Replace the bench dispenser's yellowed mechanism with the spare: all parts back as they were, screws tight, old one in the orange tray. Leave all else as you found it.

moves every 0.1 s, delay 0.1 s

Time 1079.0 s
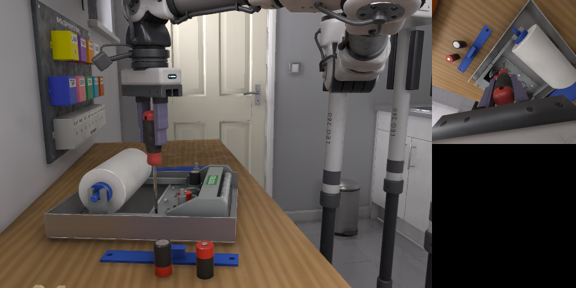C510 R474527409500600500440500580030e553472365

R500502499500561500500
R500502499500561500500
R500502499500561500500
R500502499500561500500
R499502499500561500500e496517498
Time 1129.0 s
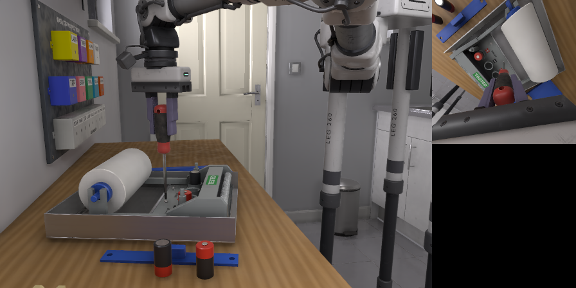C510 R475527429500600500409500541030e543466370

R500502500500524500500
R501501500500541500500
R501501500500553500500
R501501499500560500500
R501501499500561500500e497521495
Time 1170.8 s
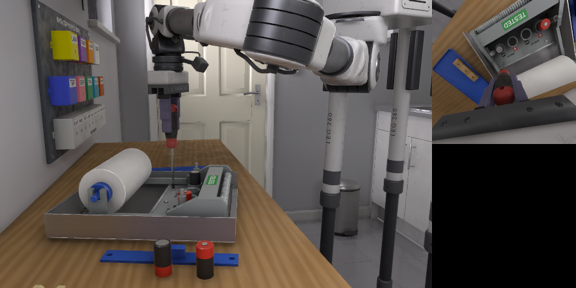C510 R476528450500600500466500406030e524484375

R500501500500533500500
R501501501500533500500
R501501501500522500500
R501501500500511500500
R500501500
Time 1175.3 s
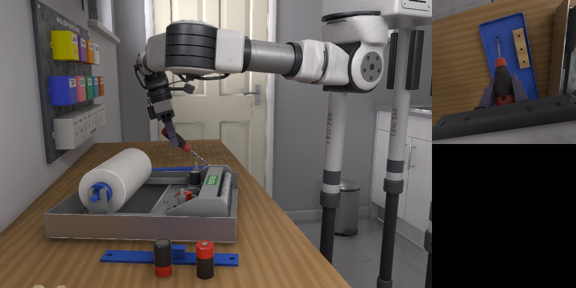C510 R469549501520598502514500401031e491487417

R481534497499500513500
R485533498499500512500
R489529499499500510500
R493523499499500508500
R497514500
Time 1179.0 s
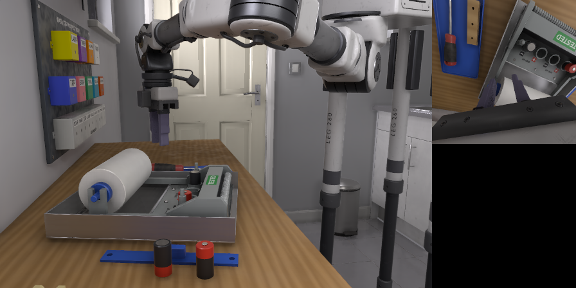C510 R470536451500600500560501420034e523474378

R508500445499484499500
R508500445499484500500
R508500445500484500500
R507500445500484500500
R507500445500484500500
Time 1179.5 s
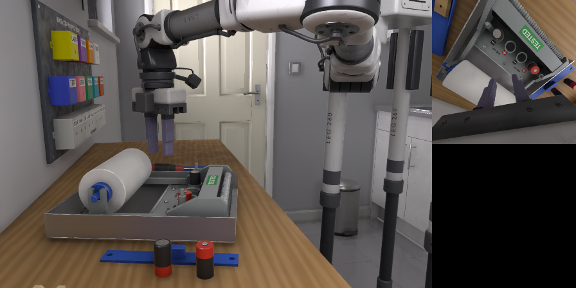C510 R474536423500600500580500440034e545474366

R507500446499484500500
R508500446499484500500
R508500445500484500500
R508500445500483500500
R508501445500483500500
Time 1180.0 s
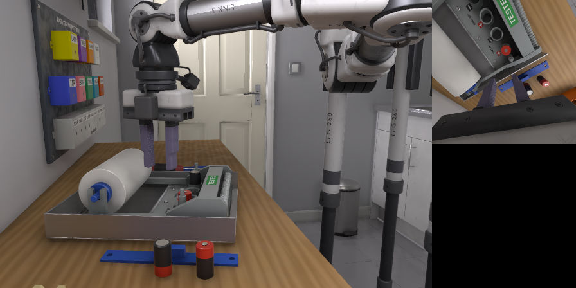C510 R479536395500600501594501466034e563475362

R507503446499484500500
R507506447499485500500
R506516455500487499500
R505526465500489500500
R503531480500494500500
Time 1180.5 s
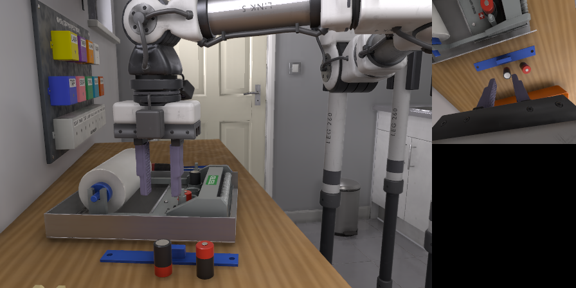C510 R483542370500600501600500490034e572479360

R501528491
R500517498
hold
hold
hold
R499506501
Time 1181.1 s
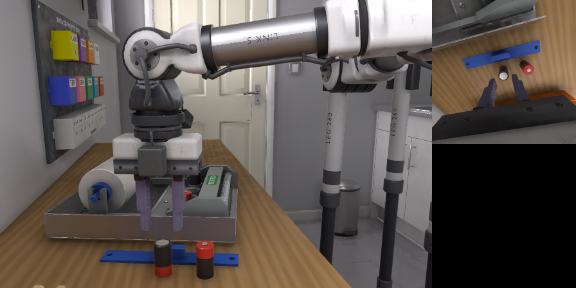C510 R483550368500600500600500492034e573482360

R499513501
R500516501500499500500
R500515500
R500514500
R500512500
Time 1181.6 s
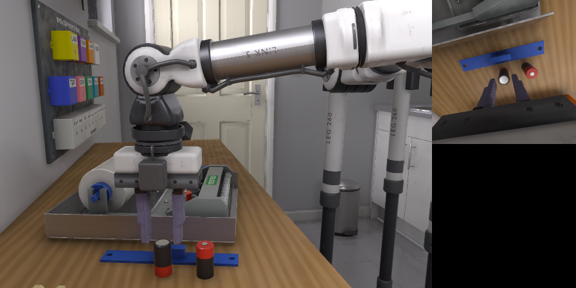C510 R483556368500600500600500493034e572486359

R500508500
hold
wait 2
R500500500500500500493
hold
hold
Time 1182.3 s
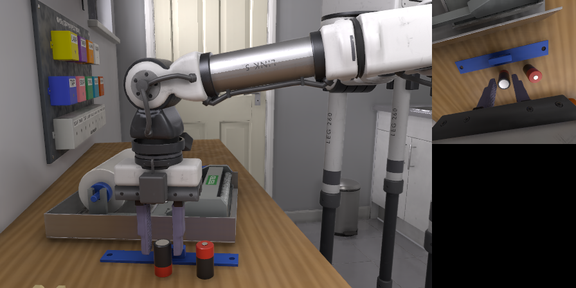C510 R483559368500600500600500493033e572487359

R500500500500500500493
hold
hold
R500500500500500500493
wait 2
R500492500
R500483500
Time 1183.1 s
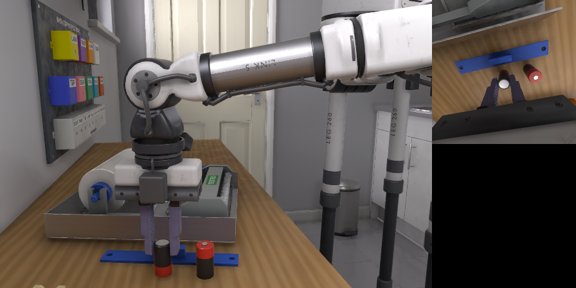C510 R483558368500600500600500493024e572486359

R500477500
R500476500
R500477500
R500476500
R500475499
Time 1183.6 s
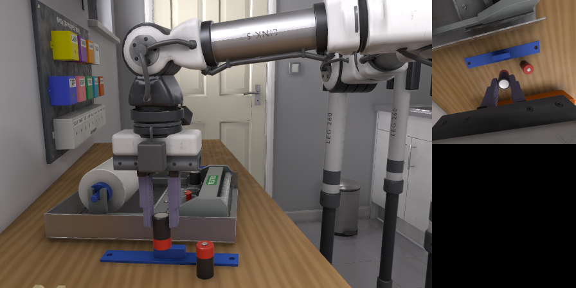C510 R483546368500600500600500493024e573480360

R500472501
R501465507
R502461518
R504470534
R505485547
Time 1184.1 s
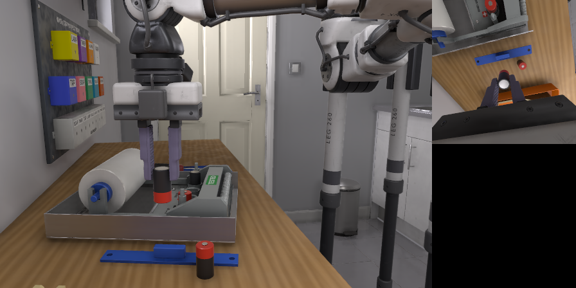C510 R484530375500600500600500493024e573472362

R506495554
R506499556
R507500556
R506501556
R506504555
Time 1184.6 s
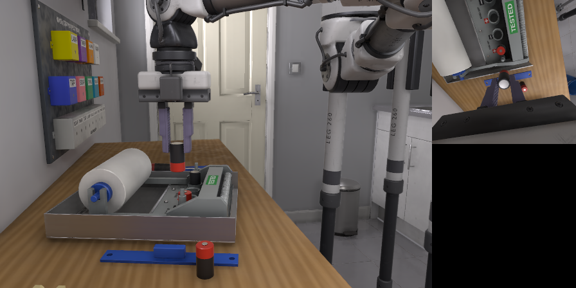C510 R486529404500600500600500493024e567467363

R506510552
R505521542
R504531529
R502534516
R501530506
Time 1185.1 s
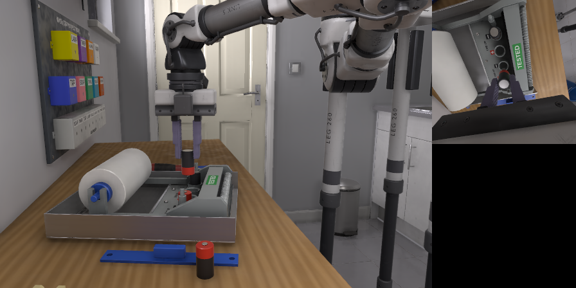C510 R488540422500600500600500493024e556469364

R500518501
hold
hold
hold
R500506499
R499513499
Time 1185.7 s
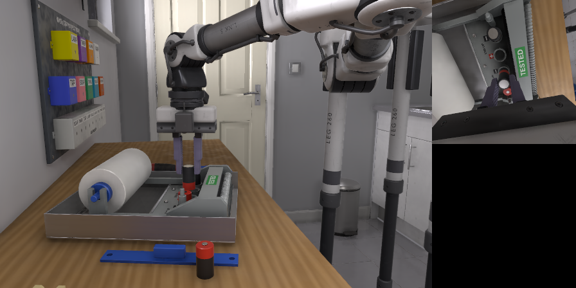C510 R488545423499600500600501493024e555472364

R500516499
R500515500
R500514500
R500513500
R500508500
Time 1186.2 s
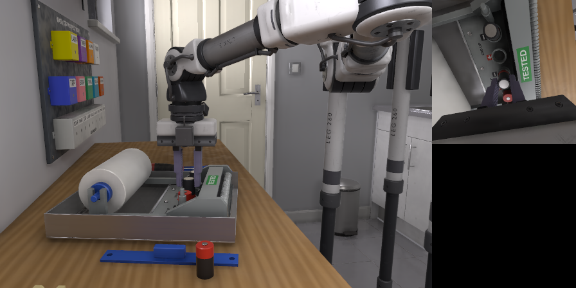C510 R488553422499600500600501493024e554475363

hold
hold
R500500500500500499510
R500500500500500499509
hold
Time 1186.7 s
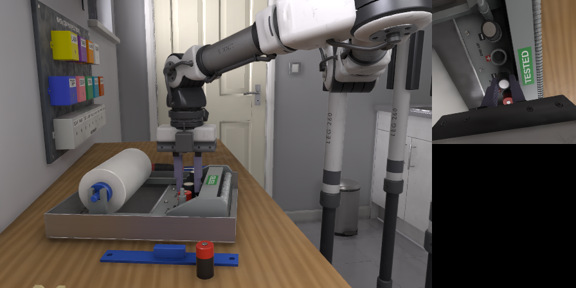C510 R488554422500600500600500493024e553476364

hold
hold
hold
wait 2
R500489500
R500476499
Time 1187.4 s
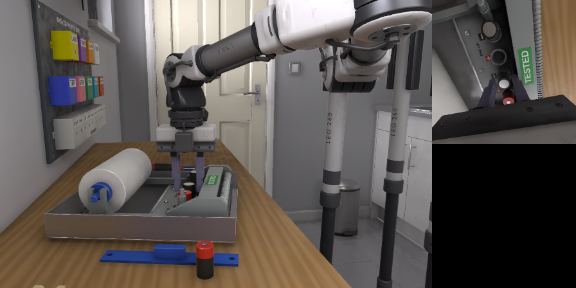C510 R488554422500600500600500493033e553475364

R501462493
R502457484
R505467468
R507482455
R509494446500500500500
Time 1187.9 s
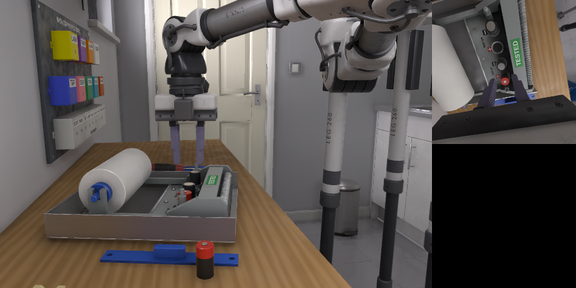C510 R489537413500600500600500493033e566469363

R509499445
R509501445
R509501445
R509503445
R509506447
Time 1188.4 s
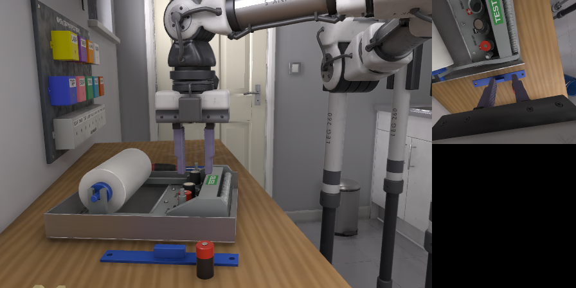C510 R495536385500600501600500493033e583472362

R507516454
R506526464499500501500
R503531479
R502528492
R500517499
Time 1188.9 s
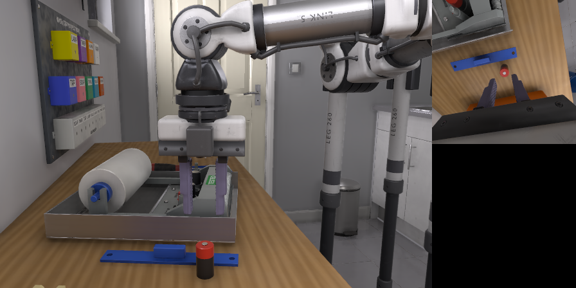C510 R498547367500600500600500493033e588480361

hold
hold
R500500501
hold
hold
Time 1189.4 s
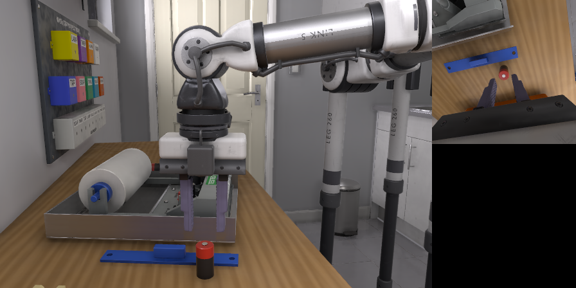C510 R498550367500600500600500493033e588480361

R500506500
R500513500
R499516500
R499515500
R500514500
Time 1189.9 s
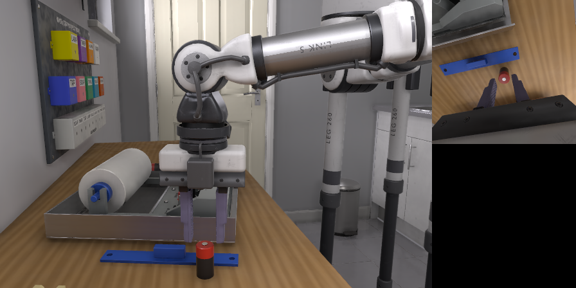C510 R498556367500600500600500493033e587483360

R501512500
R500508500
hold
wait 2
R501500500500500500493
hold
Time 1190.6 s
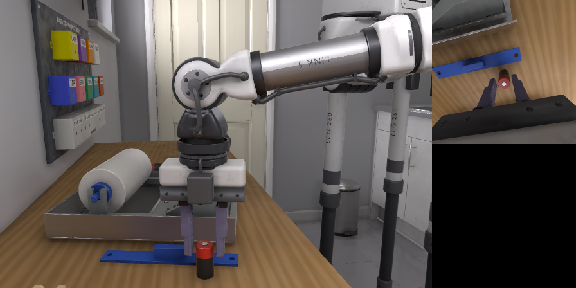C510 R498559367500600500600500493033e587485360

R500500500
hold
R500500500500500500493
R500500500500500500493
hold
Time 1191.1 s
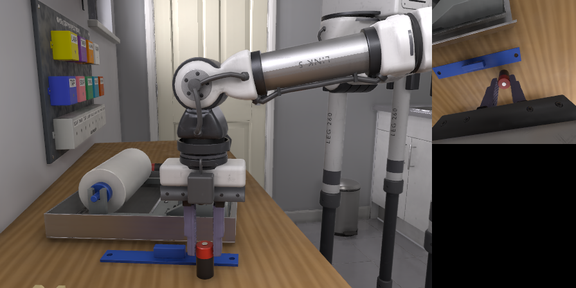C510 R498559367500600500600500493025e587485360

hold
R500500500500500500493
R500500500500500500504
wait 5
R500492500
R500483499
R500477499
R500476500
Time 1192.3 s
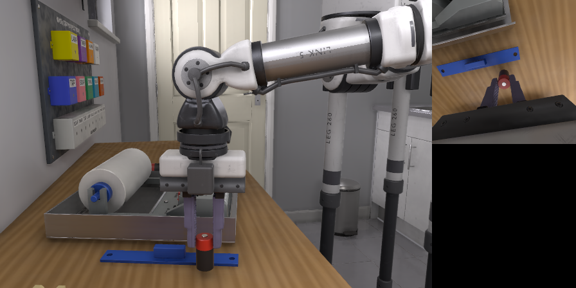C510 R498554367500600500600500493024e587482360

R500476500
R500476500
R500474500
R500471501
R499465509
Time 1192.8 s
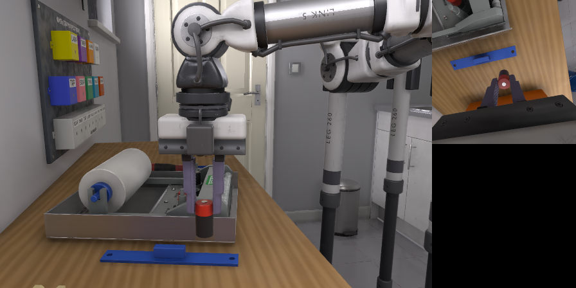C510 R498540367500600500600500493024e588476362

R497462519
R495471536
R494486548
R493496555
R493499556
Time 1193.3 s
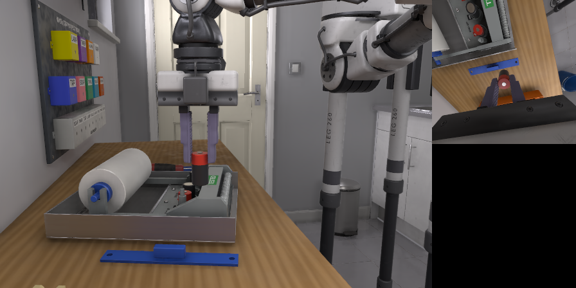C510 R495529386500600499600500493024e583468363

R494500557501500499500
R494500556
R493500556e464499502
R493500556e459507502
R493504555e457504505
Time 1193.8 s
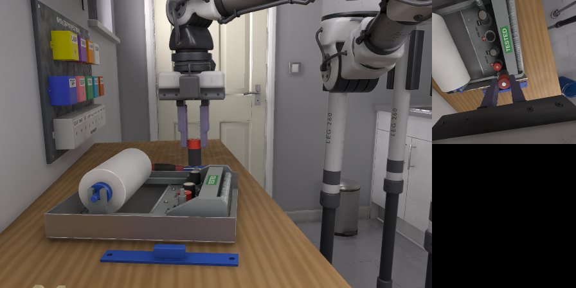C510 R491529415500600500600500493024e565466364

R494510553e457501508
R495521543
R497531530
R498535515
R500530506
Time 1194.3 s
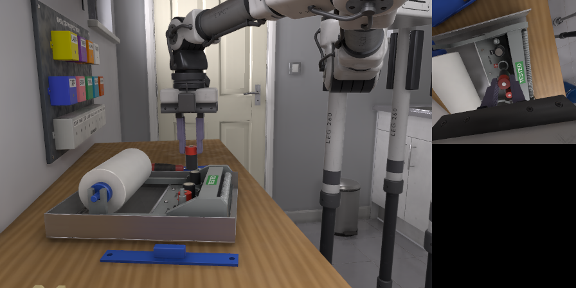C510 R489540434500600500600500493024e548469367

R500518501
hold
hold
hold
R500506500
R500513500
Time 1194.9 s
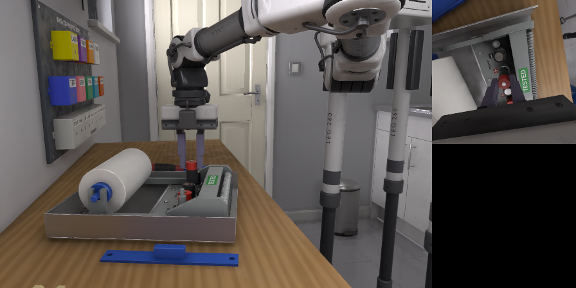C510 R488545434500600500600500493024e546471367

R500516500
R500514500
R500513500
R500512500
R500508500
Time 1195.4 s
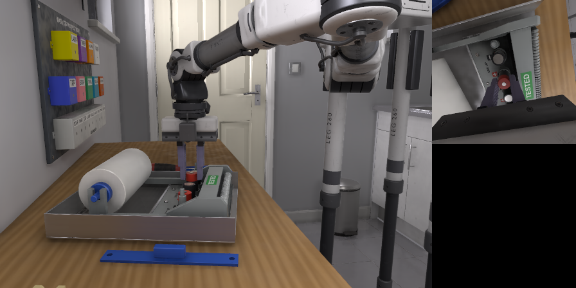C510 R488553434500600500600500493024e545475366

hold
hold
hold
R500500500500500500510
R500500500500500500509
hold
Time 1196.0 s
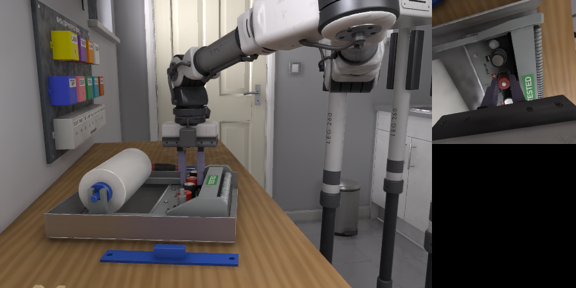C510 R488554434500600500600500493025e545475366

hold
R500496500
R500489500
R500484500
R500482499
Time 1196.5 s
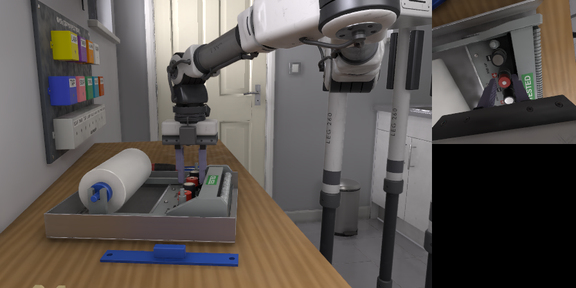C510 R488551434500600500600500493033e545473366

R500486499
R500493500
hold
hold
hold
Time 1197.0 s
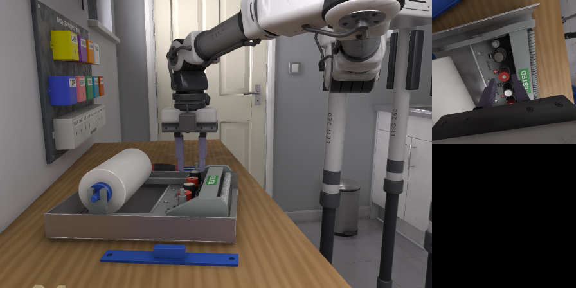C510 R488547434500600500600500493033e546472367

R500489500500500500525
R499477498
R498467488
R497466477
R496476463
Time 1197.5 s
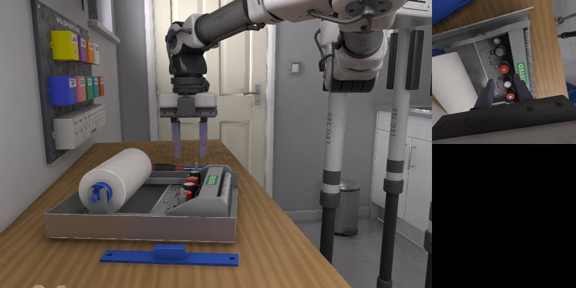C510 R488535430500600500600500493056e552467366

R495489453
R495498447
R494500446
R494501446
R494502447
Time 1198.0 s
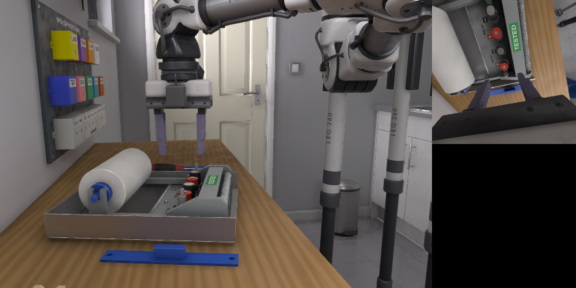C510 R486532404500600501600500493058e566470363

R495504447
R495508449
R496519458
R496530469499501501500
R498539482
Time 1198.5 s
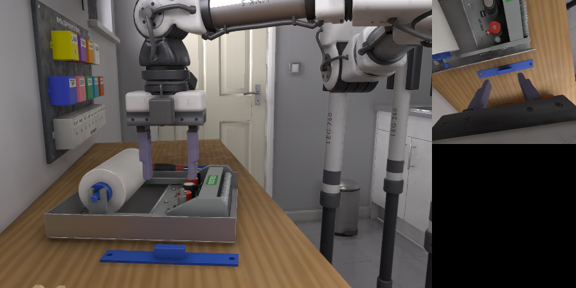C510 R484540381500600500600500492058e572477361

R499541491
R500537498
R500529500
R500517501
hold
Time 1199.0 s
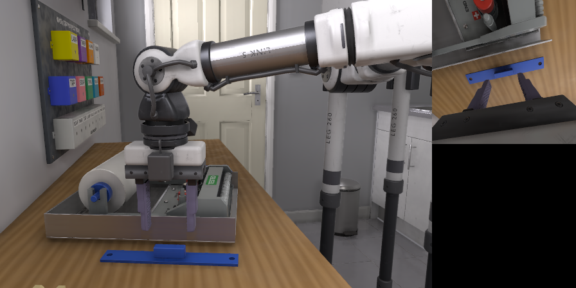C510 R484556378500600500600500492058e571485359

hold
hold
R500506500
R500512500500499500500
R500517501
R500518501
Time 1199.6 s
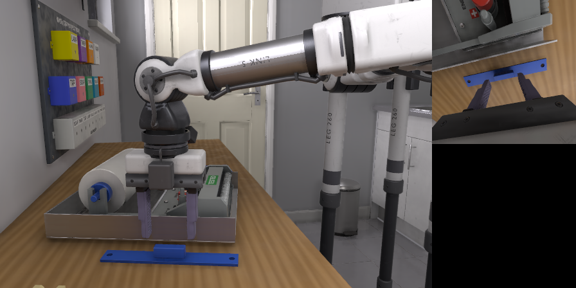C510 R484559378500600500600500493058e571487359

R500516501
R500513500
hold
R500502500
hold
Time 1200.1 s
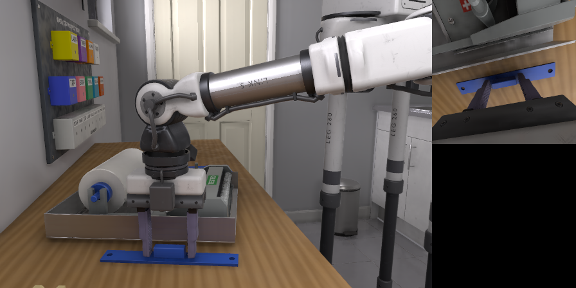C510 R484566379500600500600500493058e570489359

hold
R500500499500500500460
R500500499500500500460
R500500500500500500460
R500500500500500500460
R500500500500500500490
R500500500500500500490
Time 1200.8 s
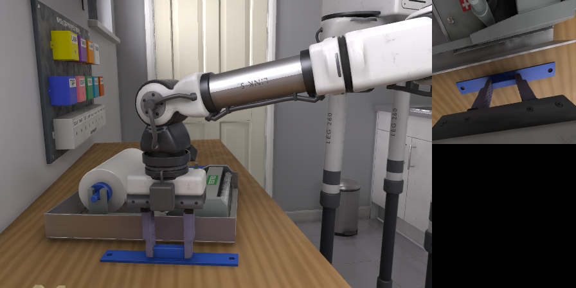C510 R484566378500600500600500493047e570489359

R500500500500500500490
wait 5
R500489500
R500476500
R500460500
R501451500
R500445501500499500500
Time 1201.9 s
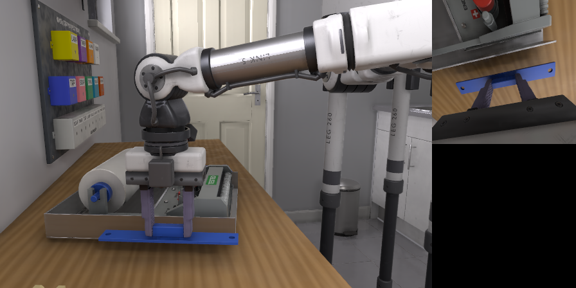C510 R484551379500600500600500493047e572482360

R500446505500495499500
R501453516500485499500
R503462528500474499500
R504475537500466500500
R505487542500462500500
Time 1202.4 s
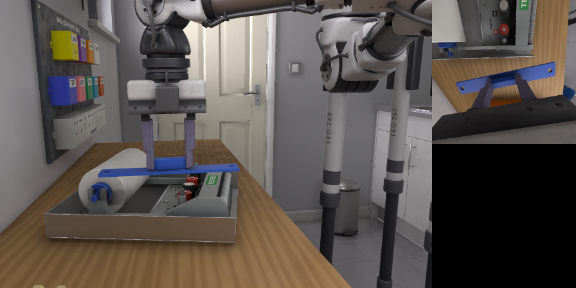C510 R485530389500600499597500525047e571468363

R505496544501460500500e489489505
R504499544501460500500e487500501
R505501544501460500500e484498503
R505501544500460499500e480502502
R505503544500460499500e478500503
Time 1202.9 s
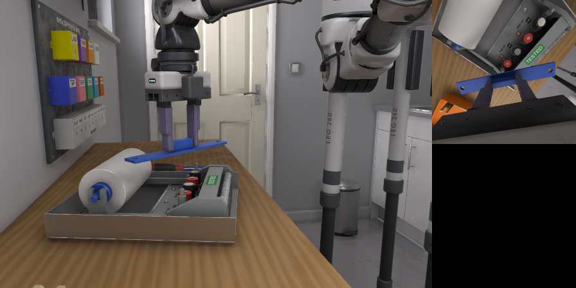C510 R487529411500600500558500581047e564464365

R504508542500461500500e475505503
R504519536500465500500e475510502
R504529530501472500500e478514501
R502532518501483500500e484512501
R501528507500493500500e490510500
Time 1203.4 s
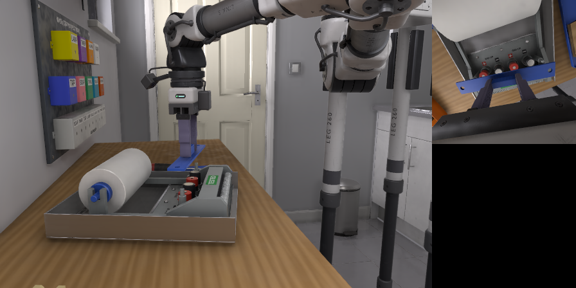C510 R488539428500600500509500600047e552469366

R500516501
R500506500
hold
hold
R500502500
R501505499500499500500
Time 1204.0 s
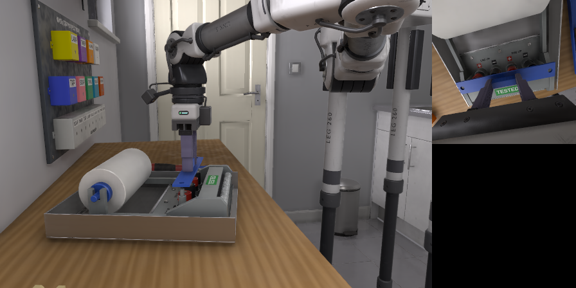C510 R488544428500600500507500600047e551471365

R501507499
R500507499
R500507500
R500508500
R500510500
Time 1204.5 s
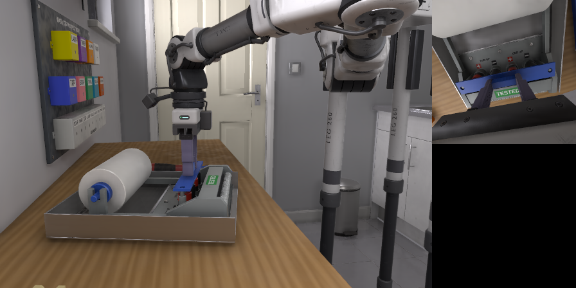C510 R488546428499600500507500600048e551472365

R500512500
R500513500
R500513500
R500512500
R501510500500500499500
